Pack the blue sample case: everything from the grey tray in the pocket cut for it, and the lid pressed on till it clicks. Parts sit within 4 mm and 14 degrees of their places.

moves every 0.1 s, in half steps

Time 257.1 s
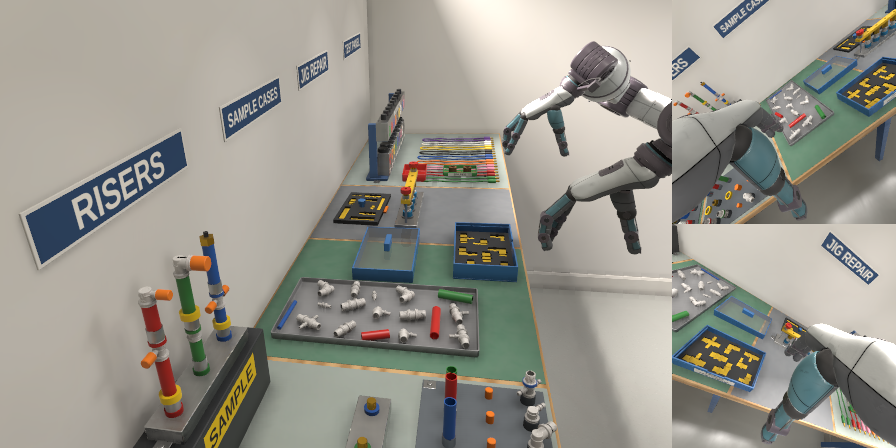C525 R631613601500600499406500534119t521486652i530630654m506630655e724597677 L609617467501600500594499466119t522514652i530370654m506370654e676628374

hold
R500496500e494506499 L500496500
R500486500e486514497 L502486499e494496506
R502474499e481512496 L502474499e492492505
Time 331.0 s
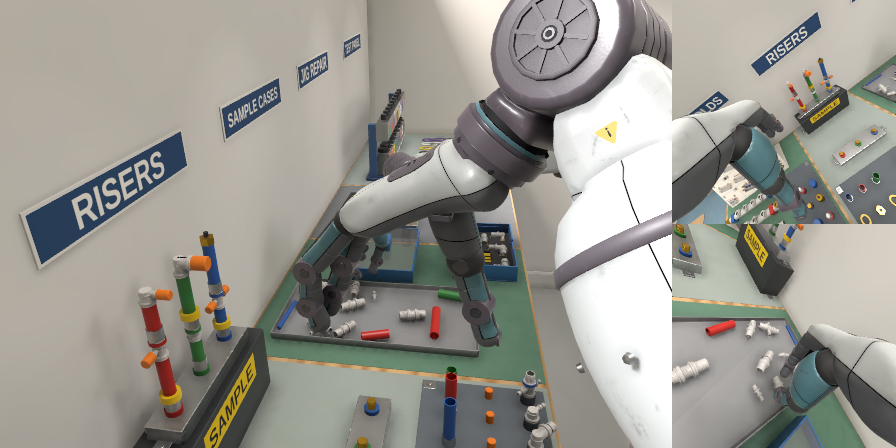C525 R506660530498600509410502456009t522537653i524578655m509554593e640607562 L510570349500600500594500466119t522514652i530370654m506370654e572593264

R402504433496474493500e381510437
R399500432497476495500
R403506434497476495500
R408512438498476494500
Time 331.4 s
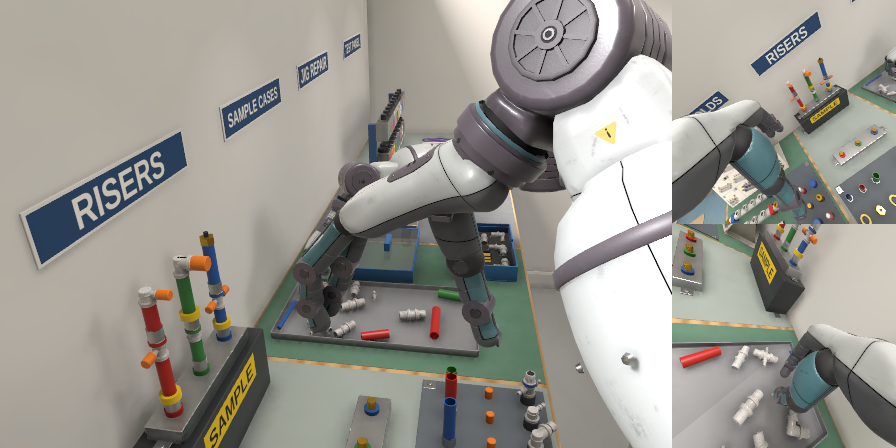C525 R488661518501600505419504442009t522537653i524578655m509554593e614609546 L510570349501600500594500466119t522514652i530370654m506370654e572593264

R421518448500480496500
R438524459499488498500
R463524476500494500500
R485510491
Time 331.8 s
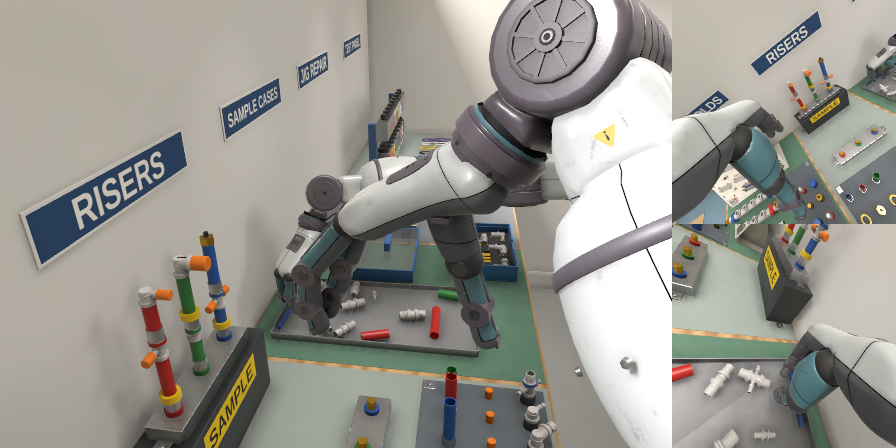C525 R473666507504600504427505432009t522537653i524578655m509554593e598610530 L510571348501600500594500466119t522514652i530370654m506370654e572593264

hold
hold
hold
R510514489t500497500i499503500
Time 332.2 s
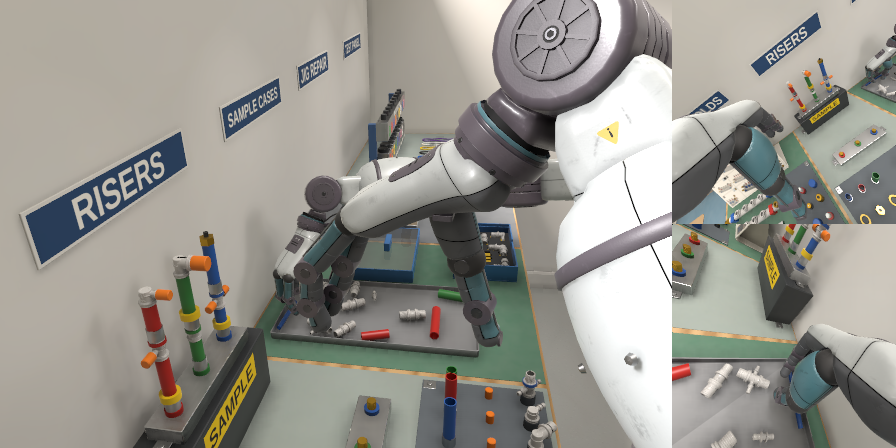C525 R472666507503600504427505432009t522537653i524578655m509554593e598610530 L511570349500600501594500466119t522514652i530370654m506370654e572593264

R520528480e515510516
R520534483500498500500
R512528492
R505528497499498498500
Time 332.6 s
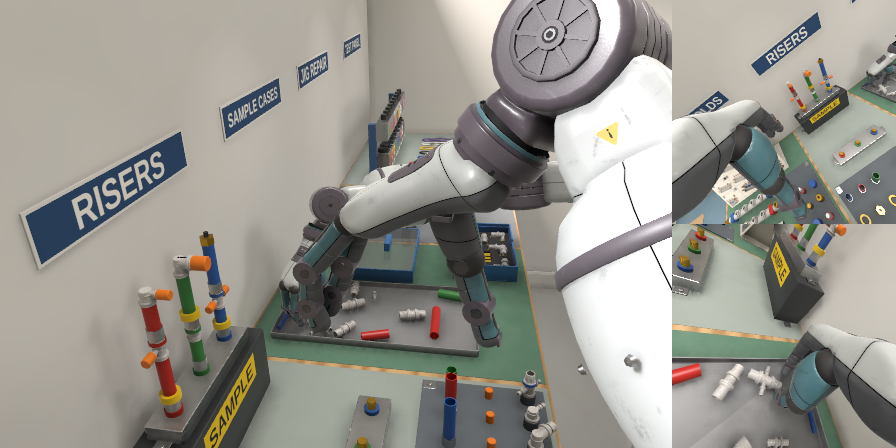C525 R475672504503600504428505431013t521535653i523581655m509555593e601612532 L511570349500600501594500466119t522514652i530370654m506370654e572593264

R503524498
R502514499
Ri500501500
R501506502
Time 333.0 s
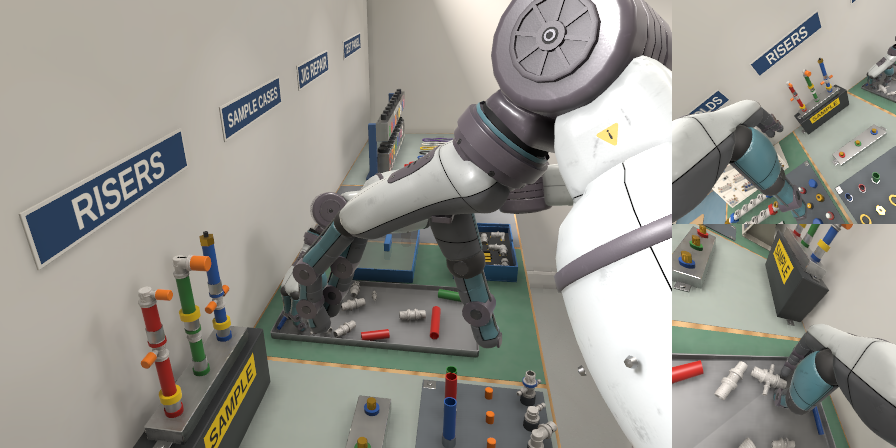C525 R475674503504600504428505431013t521535653i523581655m509555593e601614532 L511570348500600501594500466119t521514652i530370654m506370654e572593264

hold
Rt500501500i500500501
Rt500504501i500497501
Ri500496500
Rt500504500i501494500
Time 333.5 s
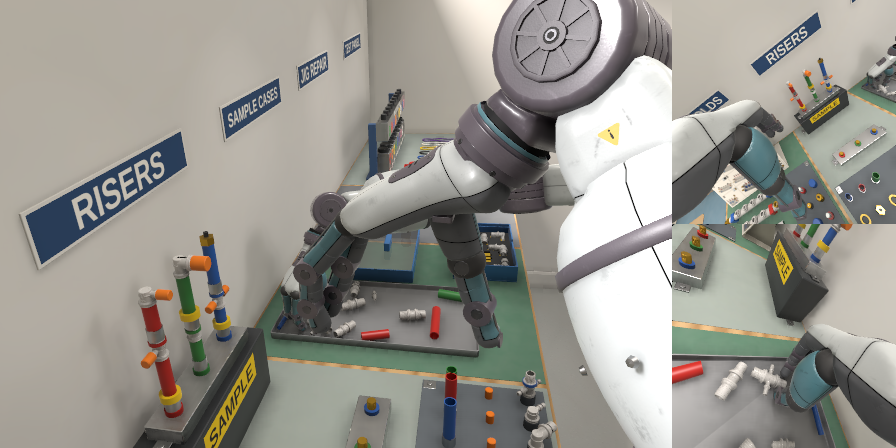C525 R475674503503600504428505431009t521537654i523579655m509555593e600614532 L511570348500600501594500466119t522514652i530370654m506370654e572593264

Rt500506500i501493500
Ri501494500
Rt500505500i501493500
Rt500503499i501494498
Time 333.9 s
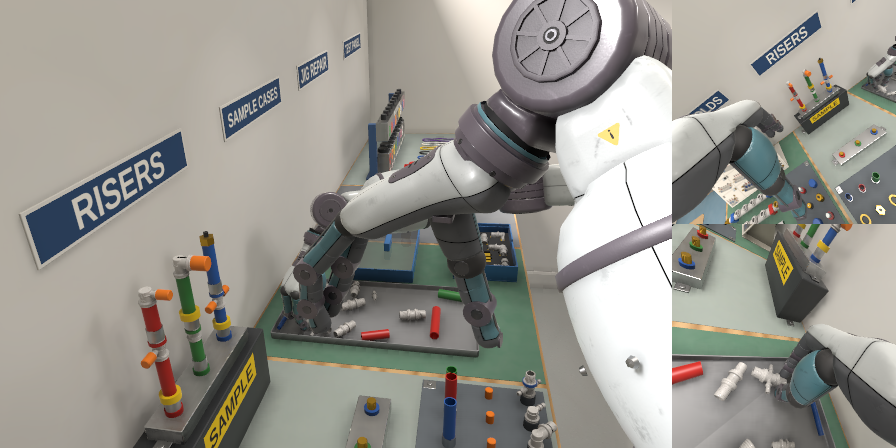C525 R475674503503600504428505431003t521541654i524575656m508555593e600614532 L511570348500600501594500466119t522514652i530370654m506370654e572593264

Rt501507497i502490496m500500497
Rt501512496i502487495m500499496
R501504502m500500496
R501484502m500500496
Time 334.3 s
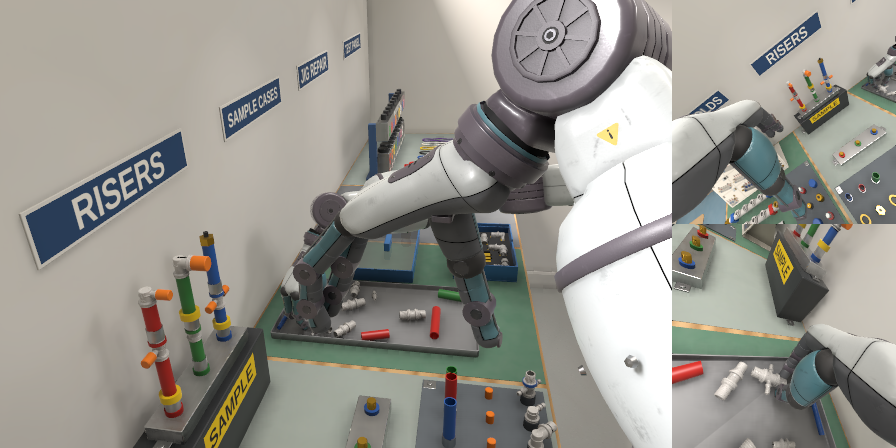C525 R475674503504600504428505431002t521541653i524573655m509554589e600614532 L511570349501600501594500466119t522514652i530370654m506370654e572593264

R502462503500502500500m500500496
R509434506501510502500m500500496
R523428514500516504500
R556442531502522506500m500500496e572476575
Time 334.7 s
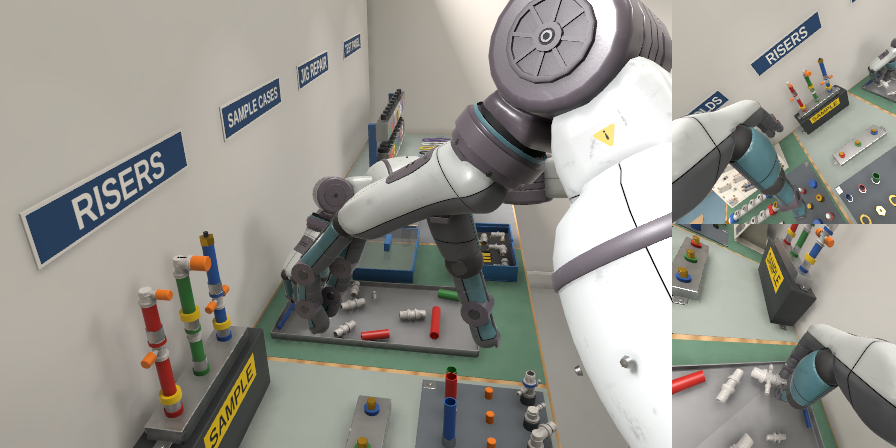C525 R477663505503600504424505435002t521541653i524573655m509555584e604610537 L510571349501600501594500466119t522514652i530370654m506370654e572593264

R586468549500528507500e603484593
R603490560499530506500m500500496
R607500562499528506500
R606506560500528504500t502512496m500501498
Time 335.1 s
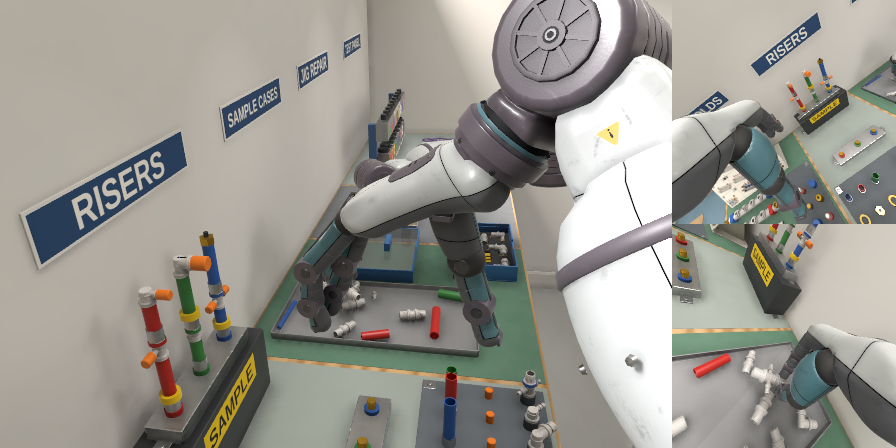C525 R497659516498600505412501453002t521541653i524573655m509555580e628608556 L511570349500600501594500466119t522514652i530370654m506370654e572593264

R605506559502528506500
R605504559502530506500e622486552
R606504560500530504500e622480545
R604504561500528504500e618480535
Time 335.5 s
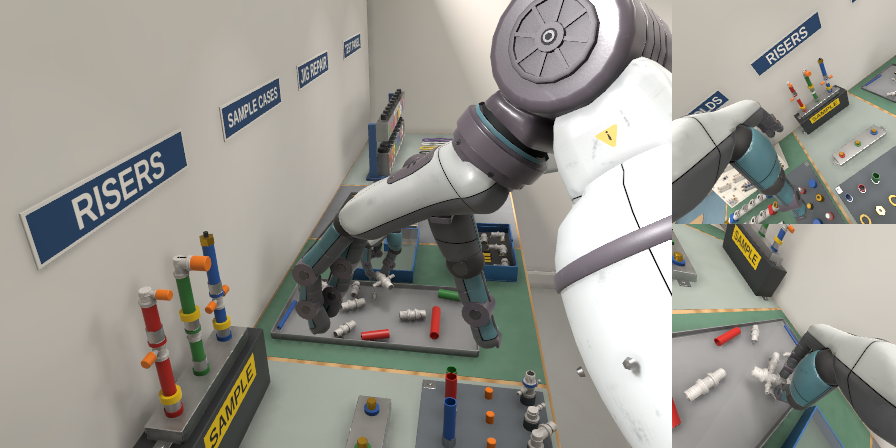C525 R516659527495600507404497470002t522542653i524573655m509556579e655605567 L510571349501600501594500466119t522514652i530370654m506370654e572593264

R603508560503528505500e618480528
R603506560503528505500
R605506559504528502500
R603504560505530504500
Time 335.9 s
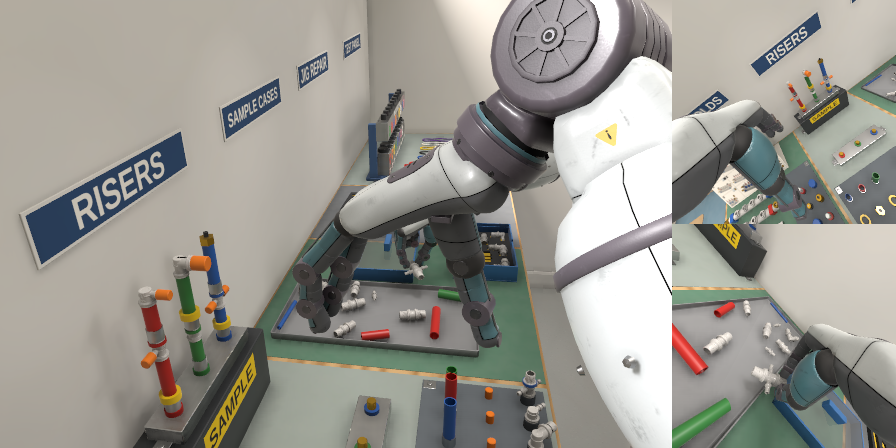C525 R542661542493599511400494494002t522542653i524573655m509556579e680601572 L510571349501600501594500466119t522514652i530370654m506370654e572593264

R602504558505530504500
R603504560505528504500
R602504558504528502500
R598506556504528502500
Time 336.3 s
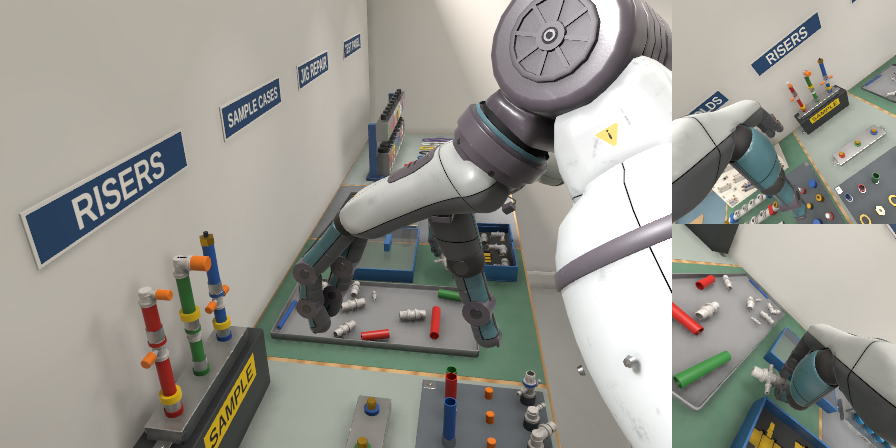C525 R564661555492598516402490515002t522542653i524573655m509556579e703593572 L511570349501600501594500466119t522514652i530370654m506370654e572593264

R590504551506526501500
R576504544504518500500
R557504532503510501500
R529502519
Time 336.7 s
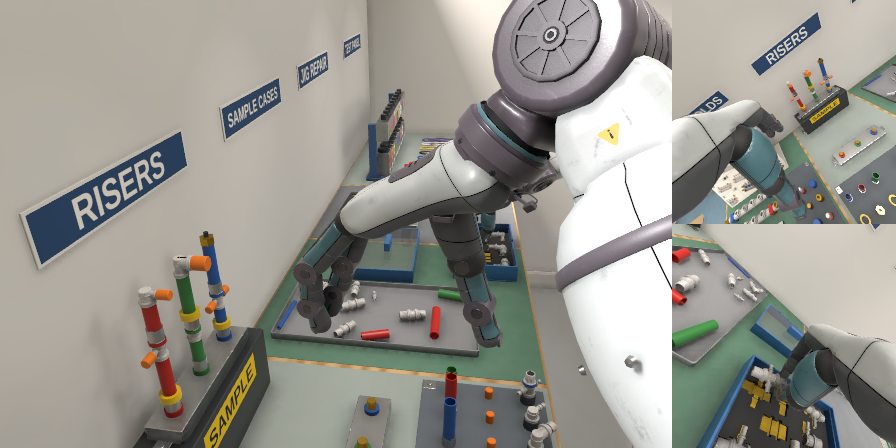C525 R580662564493598520405488528002t522542653i524573655m509556579e718584569 L511570349501600501594500466119t522514652i530370654m506370654e572593264

R509502506
hold
hold
R498516501498506494500t502510497i502490497
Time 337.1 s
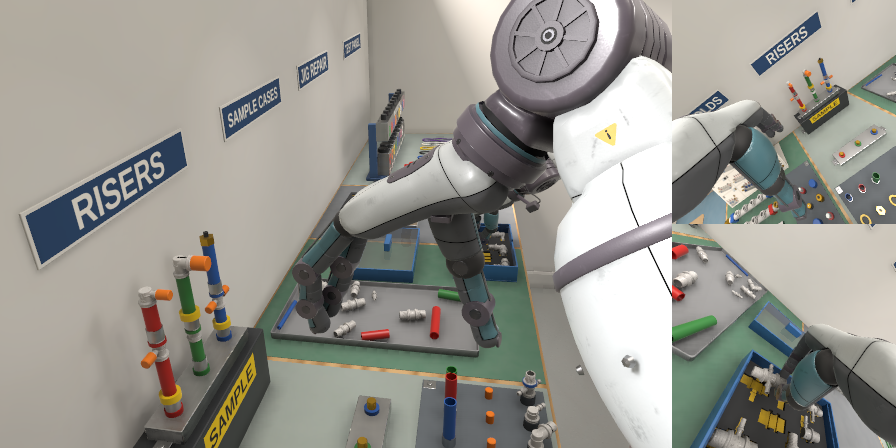C525 R581662565493598520405488528002t522542653i524573655m509556579e719583569 L510571349501600501594500466119t522514652i530370654m506370654e572593264

R498530501498512489500t501508498i501492498
R497534502498512489500t501507498i501493498
R498528504499508491500t501506499i501494499
R499522503t501505499m500500501
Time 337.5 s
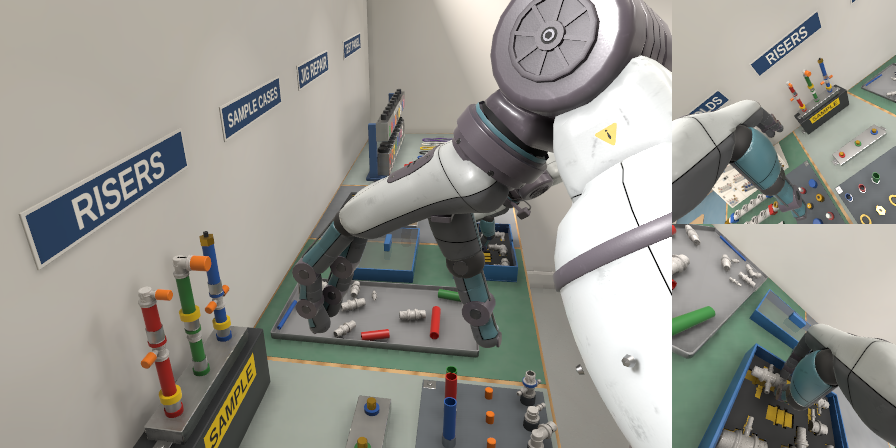C525 R581668565502598519407495535003t522541653i524574655m509556579e714587570 L510571349501600501594500466119t522514652i530370654m506370654e572593264

R501516502i501495498m500500502
R500508500t500505499i500495498
R500504496t500504499m500499503
R498502494i500496499
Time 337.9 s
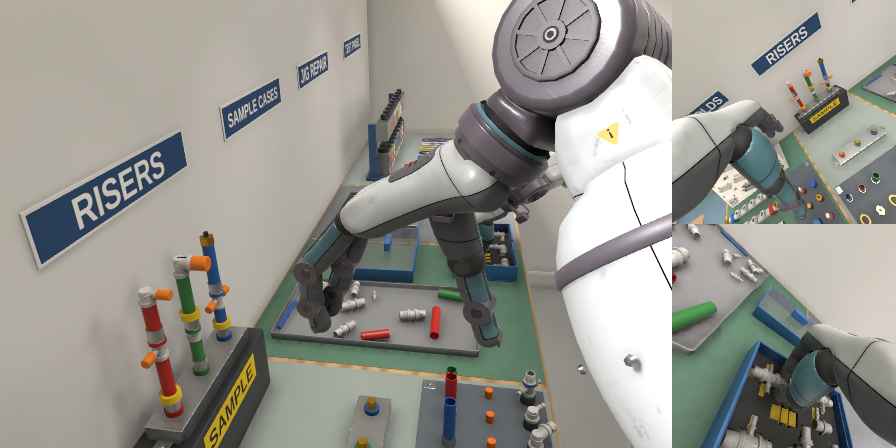C525 R581671565502598519407495536003t522541653i524573655m509555581e713588570 L511570349500600501594500466119t522514652i530370654m506370654e572593264

R498500494m500500502
R497500492m500500502
R499500491t501504499
hold
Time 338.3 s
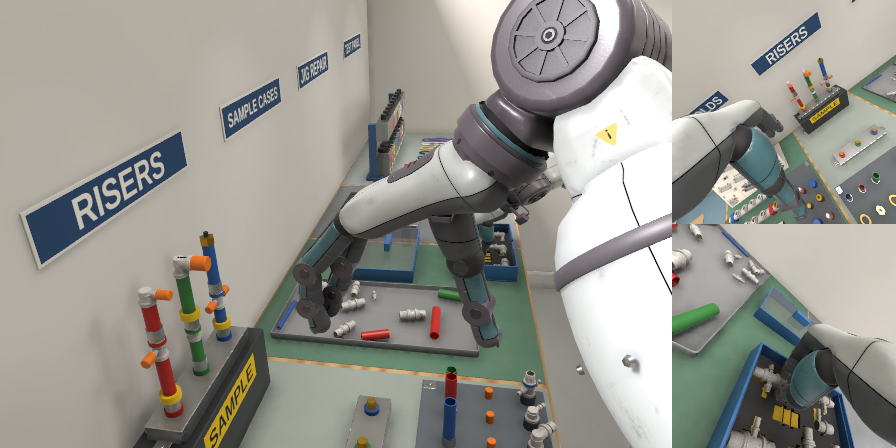C525 R581671564502598519407495536003t521541653i524574655m509555584e713588570 L510571349501600501594500466119t522514652i530370654m506370654e572593264

hold
hold
Rt501502500i500498500
Rt501500500i500499500
